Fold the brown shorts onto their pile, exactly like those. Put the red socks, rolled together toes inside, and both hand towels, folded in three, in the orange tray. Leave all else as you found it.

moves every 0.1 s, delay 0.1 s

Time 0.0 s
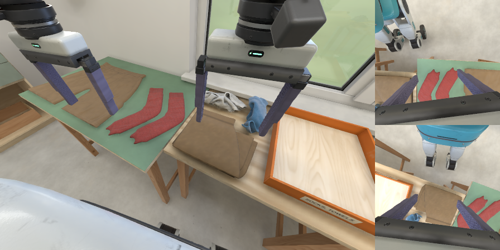C548 R520558303500600500405500530128e587504270 L431562324500600500405500530128e375501274 E517548

hold
E491499
E468498
E436495
E403492
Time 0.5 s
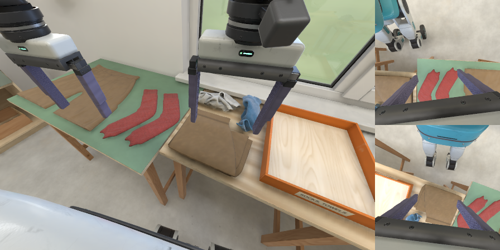C547 R512559305500600500402500519128e581504280 L420563315500600500402500518128e371502259 E511547

E378490
E363489
E362489
E374490
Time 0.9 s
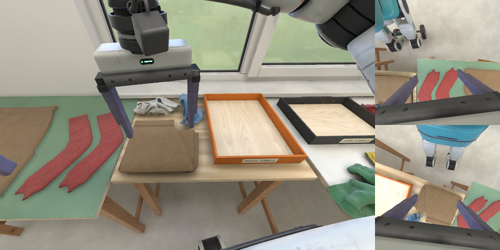C545 R470559301500600500407500464128e542505317 L387564261500600500407500463128e375503187 E479545

E398492
E433495
hold
hold
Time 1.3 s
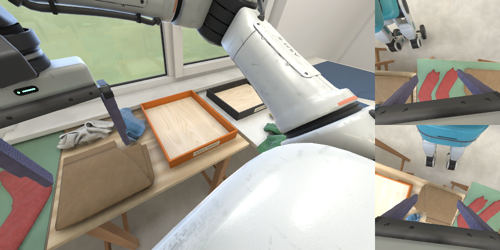C543 R447560288500600500425500434128e510505327 L383564222500600500425500434128e397503148 E459543

hold
hold
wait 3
E506500
E524500
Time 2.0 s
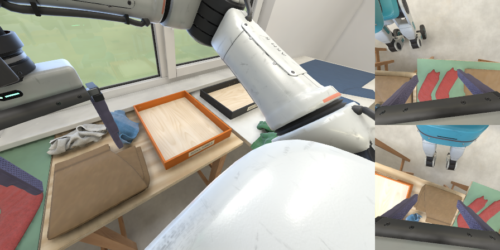C543 R446560287500600500427500432128e508505328 L384564219500600500427500432128e399503146 E457543

E550500
E579500
E607500
E630500
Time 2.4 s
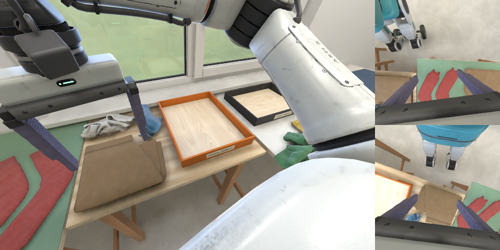C543 R460560297500600500413500451128e530505322 L384564245500600500413500451128e382503171 E471543

E649500
E661500
E666500
E664500
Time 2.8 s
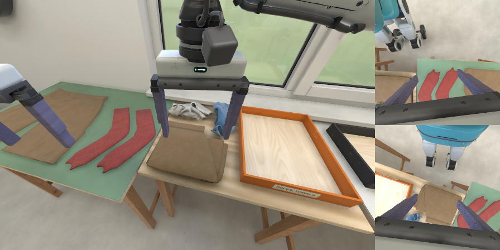C543 R508560305500600500401500514128e579505283 L417564311500600500401500514128e369503252 E508543

E655500
E640500
E620500
E594500
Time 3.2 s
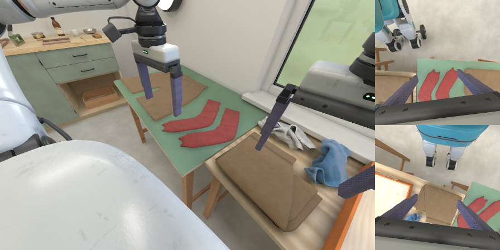C543 R552560281500600500431500573128e594505220 L484564343500600500431500572128e411503327 E547543

E564500
hold
hold
hold
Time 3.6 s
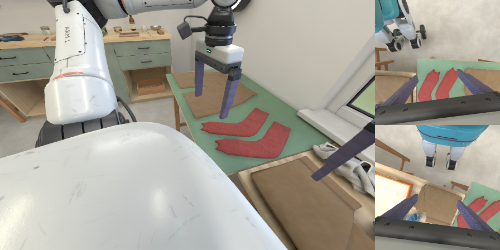C543 R564560264500600500454500589128e587505193 L516564342500600500454500589128e441503347 E563543

hold
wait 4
R501500500500501500500
R504500500500504500500
R507500500500508499500
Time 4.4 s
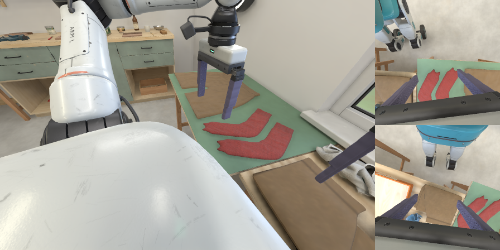C543 R565560263500600500456500590128e587505193 L516564342500600500454500589128e442503347 E563543

R509501499501511498500
R512501499501515498500e502502495
R515501498501518498500e503503495
R518501498502521498500e503503493
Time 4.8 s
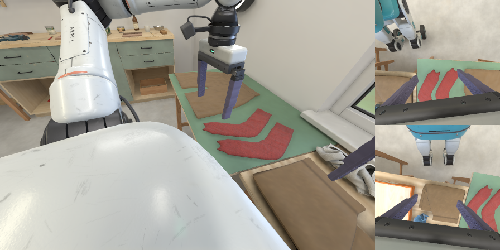C543 R569560263502600501474500597128e587505191 L516564342500600500454500589128e442503347 E563543

R520501497502524498500e503502492
R523501496502527497500e502501493
R525501495502530497500e503502491
R527502494503532497500e503503490
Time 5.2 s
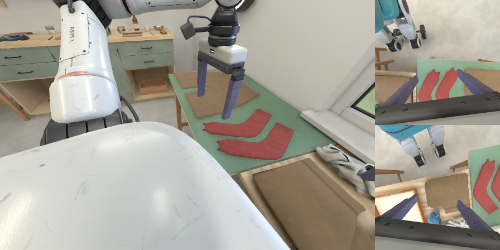C543 R579561261507600502513497599128e589506188 L516564342500600500454500589128e442503347 E563543

R529502493504534496500e503503489
R531502491504536496500e502501489
R532502489504538496500e502501488
R533502488505540495500e503504488
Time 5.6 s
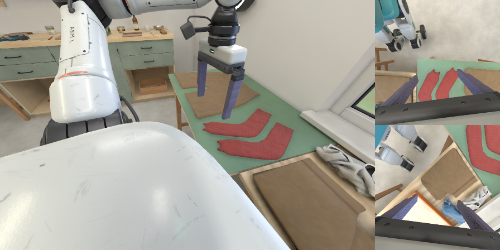C543 R594562257514599502568489573128e590507182 L516564342500600500454500589128e442503347 E563543

R533502486506541495500e503505487
R534502484507542495500e503505486
R535502482507542495500
R534503480507542495500
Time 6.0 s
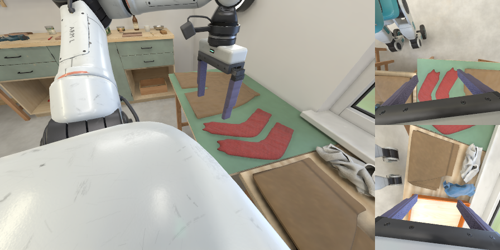C543 R607563251521598501595479524128e591509178 L516564342500600500454500589128e442503347 E563543

R533503479508543494500
R532502478509543494500
R531502476509542493500
R530502475509540493500
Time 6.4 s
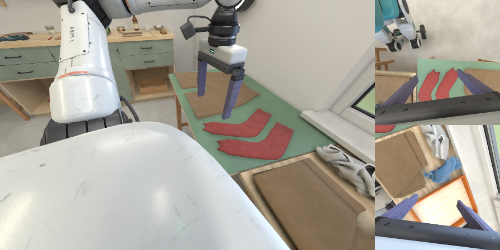C543 R622564242528596496587473459128e592510171 L516564342500600500454500589128e442503347 E563543

R529502475509539493500
R527503475509538493500
R525503474508537493500
R523502475508535493500
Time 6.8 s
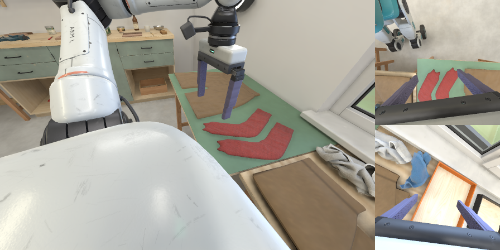C543 R636565229535593489538476411128e592512164 L516564342500600500454500589128e442503347 E563543

R521502476508532493500
R519503476508529493500
R517503477507527493500
R515502479506525493500
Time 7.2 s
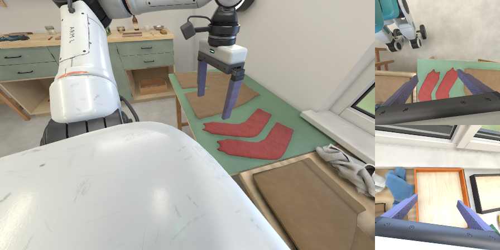C543 R644566218538591484492486401128e592514160 L516564342500600500454500589128e442503347 E563543

R512501482506522493500
R511501484505519494500
R509501486504516496500
R507501488504513496500
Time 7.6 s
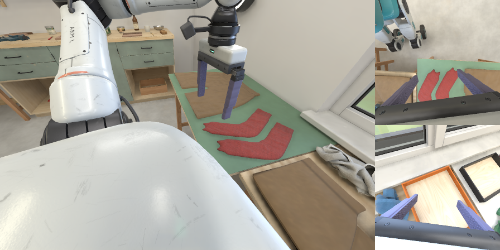C543 R649567211540589479462496408128e592516157 L516564342500600500454500589128e442503347 E563543

R505501491503510497500
R503501494501506498500
R502500497500503499500
hold
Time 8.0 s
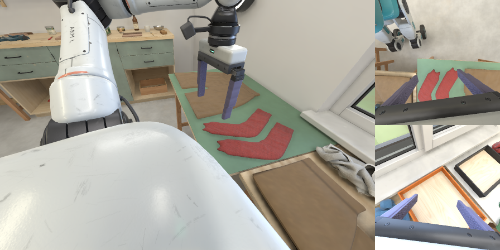C543 R651567208541588477452500412128e591516156 L516564342500600500454500589128e442503347 E563543

hold
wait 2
L501501501500499499500
L503502503501497498500
L505502504501495496500
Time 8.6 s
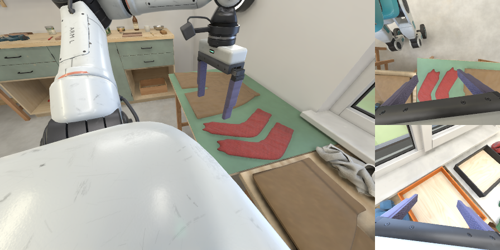C543 R651567208541588477452500412128e592516156 L517565342502600501453500588128e441504347 E563543

L507503506501493494500e493503499
L509504508501491493500e492502498
L511504508501489491500e491506499
L513505509501488489500e489510500
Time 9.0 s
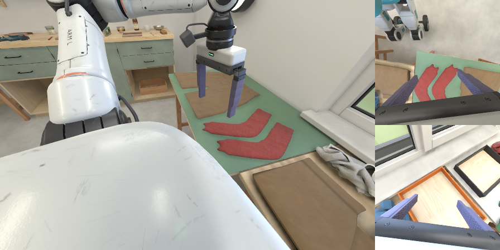C543 R651567208541588477452500412128e592516156 L520566345510599503443504582128e439505347 E563543

L516504510501487488500e489511501
L519504510500486486500e489512501
L521503509499485485500e488512500
L523501507498484483500e489514500
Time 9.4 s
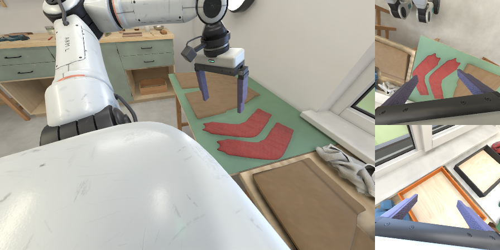C543 R651567208541588477452500412128e591516156 L528568349529596507429516569128e434509347 E563543

L526499505496485481500e489518501
L529497502494486480500e490520502
L533494498493487478500e493521503
L537489494492489476500e495523504
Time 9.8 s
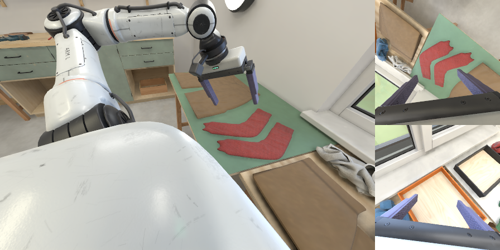C543 R651567208541588477452500412128e592516156 L540567351553584510424542549128e430516347 E563543

L542485490493495474500e498524505
L545484488499504474500e502524506
L545483485508511474500e506523507
L541482481516517475500e508521507
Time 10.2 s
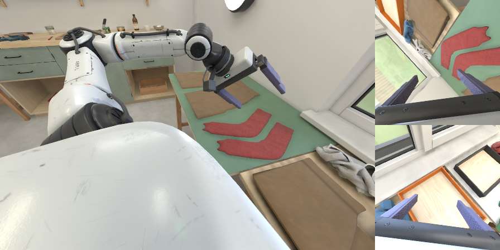C543 R651567208541588477452500412128e592516156 L559561346581558506446571545128e429527350 E563543

L536480475521521475500e509519506
L530478469525522473500
L524471463528522470500
L518460458529521468500
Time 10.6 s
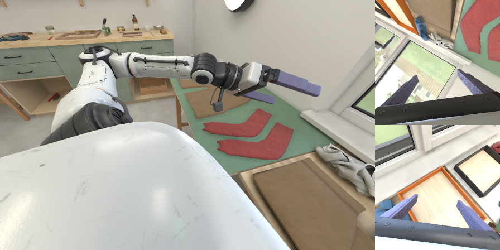C543 R651567208541588477452500412128e591516156 L575549332598516487501558581128e435540353 E563543

L512451458531519465500
L505445457533518463500
L498447453534518463500
L491457447535517463500
